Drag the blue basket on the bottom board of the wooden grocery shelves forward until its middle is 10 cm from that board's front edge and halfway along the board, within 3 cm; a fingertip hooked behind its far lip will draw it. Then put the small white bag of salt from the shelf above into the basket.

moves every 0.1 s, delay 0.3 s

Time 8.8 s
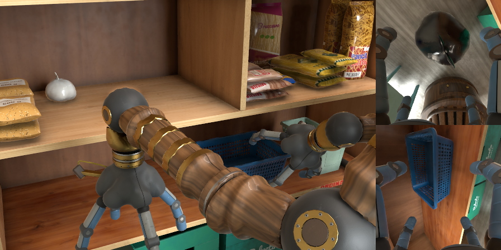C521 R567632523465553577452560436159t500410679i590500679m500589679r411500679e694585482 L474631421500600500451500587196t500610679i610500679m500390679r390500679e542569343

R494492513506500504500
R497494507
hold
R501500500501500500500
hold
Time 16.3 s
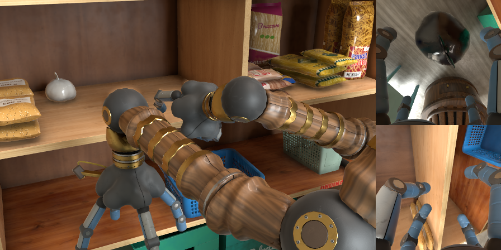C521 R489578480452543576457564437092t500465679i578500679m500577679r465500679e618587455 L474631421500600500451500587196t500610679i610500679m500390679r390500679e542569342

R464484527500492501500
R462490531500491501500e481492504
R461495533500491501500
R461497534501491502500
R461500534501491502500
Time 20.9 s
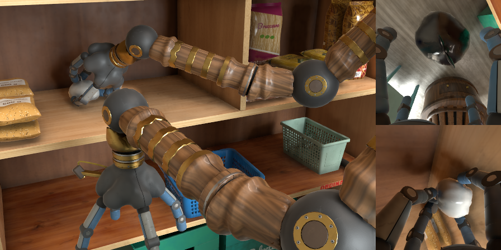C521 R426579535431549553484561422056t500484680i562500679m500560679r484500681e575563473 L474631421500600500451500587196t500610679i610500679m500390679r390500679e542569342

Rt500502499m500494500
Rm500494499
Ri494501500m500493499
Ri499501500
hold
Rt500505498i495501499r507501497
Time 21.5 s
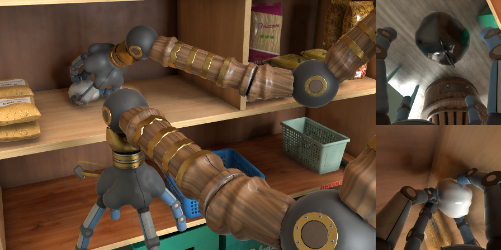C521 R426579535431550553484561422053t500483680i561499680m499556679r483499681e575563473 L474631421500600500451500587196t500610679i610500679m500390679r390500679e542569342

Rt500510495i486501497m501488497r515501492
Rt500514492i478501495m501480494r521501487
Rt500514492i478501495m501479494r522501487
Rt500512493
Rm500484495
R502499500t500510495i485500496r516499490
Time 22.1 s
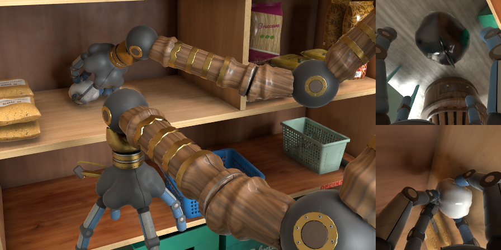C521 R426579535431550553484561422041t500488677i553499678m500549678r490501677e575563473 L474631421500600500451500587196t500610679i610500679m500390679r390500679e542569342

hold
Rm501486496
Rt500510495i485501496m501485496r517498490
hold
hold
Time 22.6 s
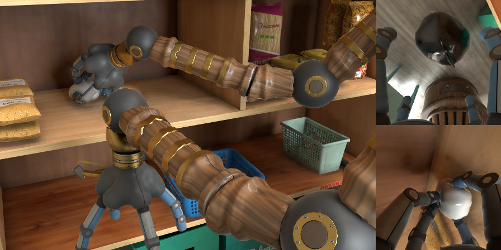C521 R426579535431550553484561422036t500491676i551499678m499547677r492502677e575563473 L474631421500600500451500587196t500610679i610500679m500390679r390500679e542569342

Rt500510494i485500495m501485495r518497489
hold
R501499501
Ri486501496
hold
hold
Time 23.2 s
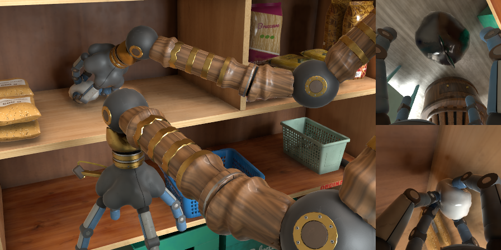C521 R426579535431550553484561422035t500491677i549499677m499546677r492503677e575563473 L474631421500600500451500587196t500610679i610500679m500390679r390500679e542569342

R506494497i486500496
R512489492501501500500
R517486488502502500500r518497489
R520483485501503501500t500510494
R526481479501503502500e515512485
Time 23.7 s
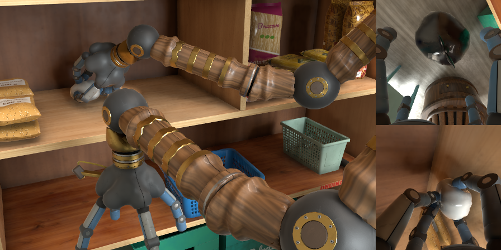C521 R429577533431549553484561423035t500491677i549500677m500546677r492503677e577565472 L474631421500600500451500587196t500610679i610500679m500390679r390500679e542569342

R532480474501504501500
R538483471501505501500
R540486470501505500500
R541490469500506499500
R541492469499506499500
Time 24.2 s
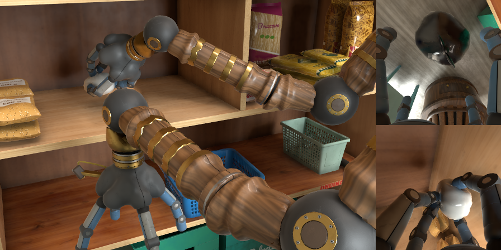C521 R444569521433547558478562425034t500491677i549500677m500545677r493503678e587573465 L474631421500600500451500587196t500610679i610500679m500390679r390500679e542569342

R541495469499506498500
R542497469498506498500
R542498469498506498500
R543500470498507497500e518507489
R543503471498507497500e518507490
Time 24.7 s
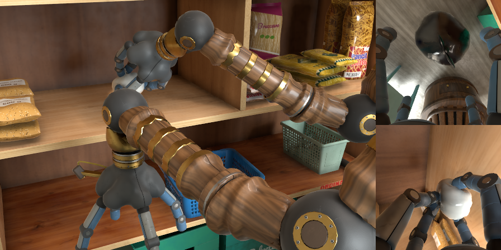C521 R467566504440549563473561426034t500491677i549500677m500545677r493503678e601581460 L474631421500600500451500587196t500610679i610500679m500390679r390500679e542569342

R543506472497507497500e519507494
R543510474497507497500e519507497
R542513477498507498500e520507499
R539518482498507498500e521508501
R535523488498506498500
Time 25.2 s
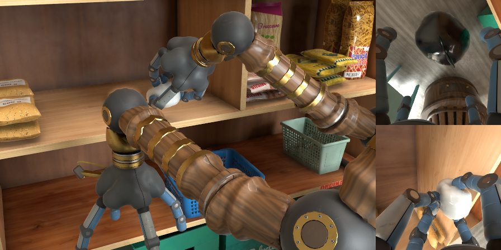C521 R491569488449555567467559426034t500491677i549500677m500545677r493503678e614586457 L474631421500600500451500587196t500610679i610500679m500390679r390500679e542569342

R533529494498506498500
R531534500498507498500
R529539506499507499500
R527542510499506499500
R524543513499506499500
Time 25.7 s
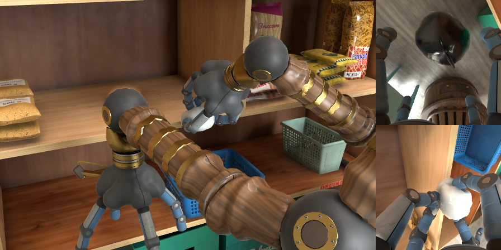C521 R511586483459558570459557429034t500491677i549500677m500545677r493503677e628590461 L474631421500600500451500587196t500610679i610500679m500390679r390500679e542569342

R522543515499506499500
R520543518499506499500
R519542520499505499500
R517539520499504500500
R515534519499504500500
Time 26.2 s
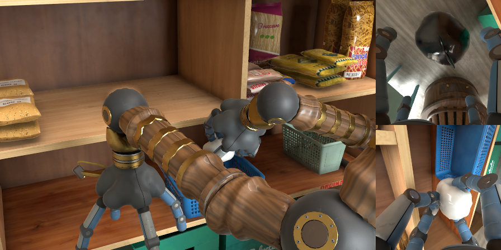C521 R524611491468559574452557434034t500491677i549500677m500545677r493503678e642593469 L474631421500600500451500587196t500610679i610500679m500390679r390500679e542569342

R511525514499503500500
R507516509499502500500
R504508505
hold
hold
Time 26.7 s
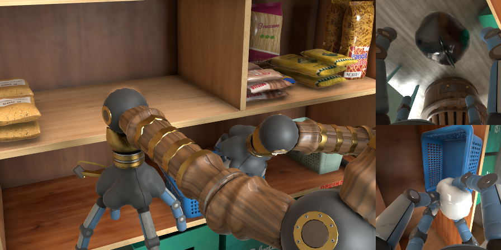C521 R530626499472560575448557436034t500491677i549500677m500545677r493503678e650593473 L474631421500600500451500587196t500610679i610500679m500390679r390500679e542569342

hold
hold
Ri486500496
hold
R500498499
Rt500511494
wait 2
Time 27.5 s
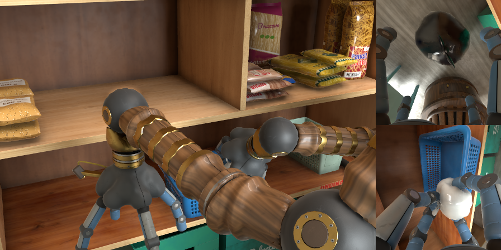C521 R530626499472560575448556436034t500491677i549500677m500545677r493503677e650593473 L474631421500600500451500587196t500610679i610500679m500390679r390500679e542569342

R498500511501500500500i486500496m500485495r518496489
R494500523502500500500
R490502532502499501500
R488506536502499501500
R489512537502500501500i485500496
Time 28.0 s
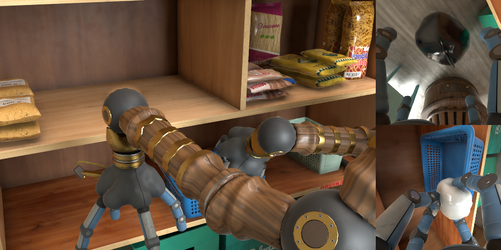C521 R528626504473559576448558437033t500492677i549500677m499545677r493504678e649593473 L474631421500600500451500587196t500610679i610500679m500390679r390500679e542569342

R489516535
R489520533498499500500
R489523531495499499500
R490525527494500498500t500511494r518496488
R492527523493500498500
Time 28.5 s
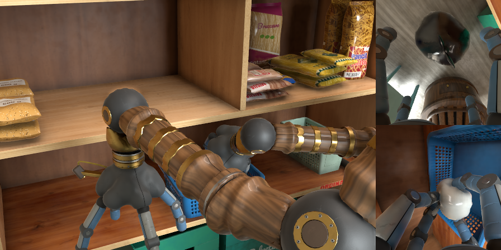C521 R522634524472558577448558437033t500492677i548500677m499545677r493504678e645593473 L474631421500600500451500587196t500610679i610500679m500390679r390500679e542569342

R494526517493499498500
R496523511494499498500m501485495r519496488
R497520507495500499500
R498518505496500499500
R498515504497500499500t500511494
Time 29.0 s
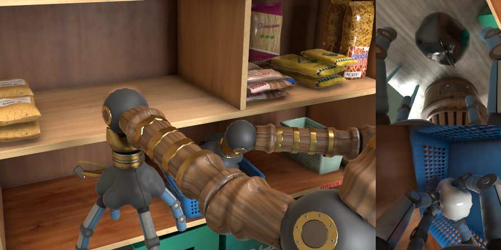C521 R517650535476568569450553431032t500492677i548500677m499544677r493505678e638593472 L474631421500600500451500587196t500610679i610500679m500390679r390500679e542569342

R499511503497500500500
R500507501498499500500
R501503501t500512493i486501496
hold
Rm502486495
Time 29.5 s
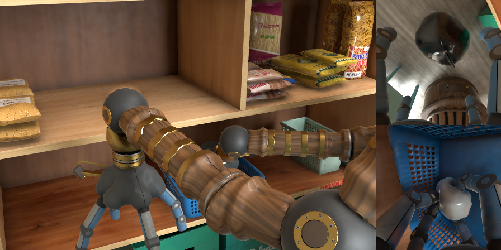C521 R516657536476571566451550428031t500492677i547499677m498543677r493505678e635592472 L474631421500600500451500587196t500610679i610500679m500390679r390500679e542569342

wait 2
R501502501t500511494m501486496r518496489
Rt500494500i494501499m501495499r500496497
Rt500461506i509501501m502512501r465496503
Rt500445503i519501502m502523502r442496502
R501501501500501500500t500449499i519502501m502525501r450500500
R501499501t500474496i516501501m501521501r464499498
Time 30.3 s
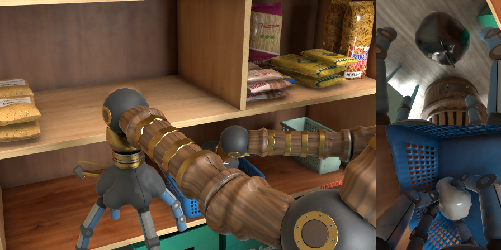C521 R516657537476571566451550428058t500470682i552498678m498548677r478500679e635592472 L474631421500600500451500587196t500610679i610500679m500390679r390500679e542569342

R501498500t500491497i506500500m500508500r485500498
R501498500t500498500i501500500m500501500
R501498500m500498500
R501497500m500498500
R502492499501500501500
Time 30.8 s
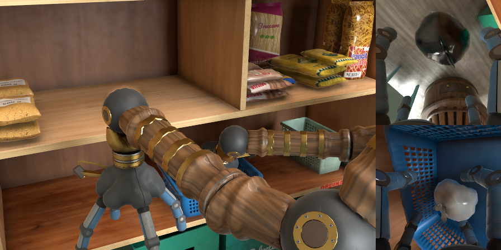C521 R516657537476571566451550429118t500432679i569500679m500570679r432500679e634592472 L474631421500600500451500587196t500610679i610500679m500390679r390500679e542569342

R503487498503500501500m500499500
R504483496505500502500
R504480495505500502500
R506476493506500502500
R508472490508500503500
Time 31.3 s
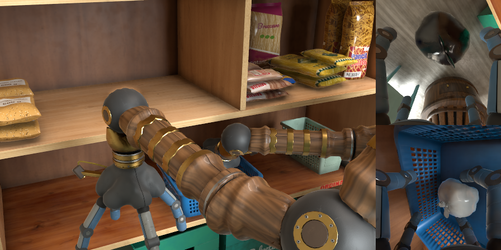C521 R517651536475567569450552431116t500432679i568500679m500568679r432500679e637593472 L474631421500600500451500587196t500610679i610500679m500390679r390500679e542569342

R511471485508499503500
R513472479507499503500
R515475472505499502500
R516479465503499500500
R517483461500499499500
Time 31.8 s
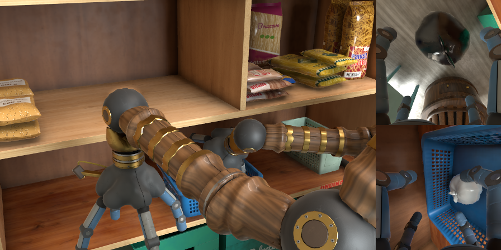C521 R522637529471558576448557437116t500432679i568500679m500568679r432500679e647593474 L474631421500600500451500587196t500610679i610500679m500390679r390500679e542569342

R517485458497498499500e510500506
R517486458494498497500
R516485459492498496500
R515484462491499496500
R513483466491499495500
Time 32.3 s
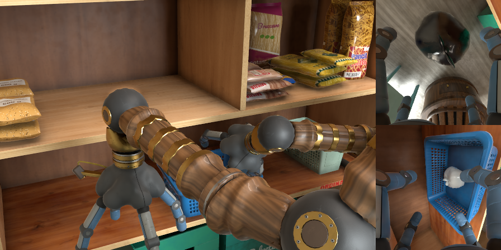C521 R531627507468560573452556433116t500432679i568500679m500568679r432500679e655593476 L474631421500600500451500587196t500610679i610500679m500390679r390500679e542569342

R509485474493499496500
R505490482495500497500
R503495491
hold
hold
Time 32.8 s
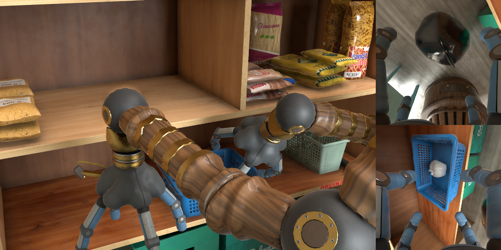C521 R537619490471572563457549425116t500432679i568500679m500568679r432500679e654593475 L474631421500600500451500587196t500610679i610500679m500390679r390500679e542569342

hold
hold
hold
hold
hold
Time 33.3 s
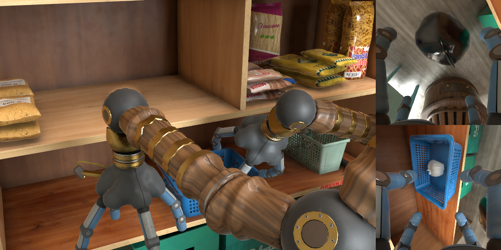C521 R537619490472572563457549425116t500432679i568500679m500568679r432500679e654594475 L474631421500600500451500587196t500610679i610500679m500390679r390500679e542569342

hold
hold
hold
hold
hold
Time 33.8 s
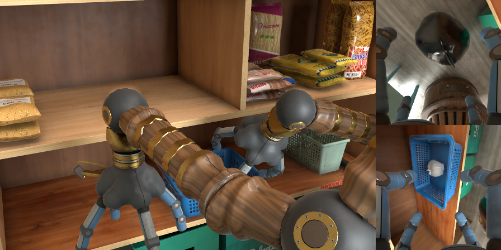C521 R537619490472572563457549425116t500432679i568500679m500568679r432500679e653594475 L474631421500600500451500587196t500610679i610500679m500390679r390500679e542569342

done
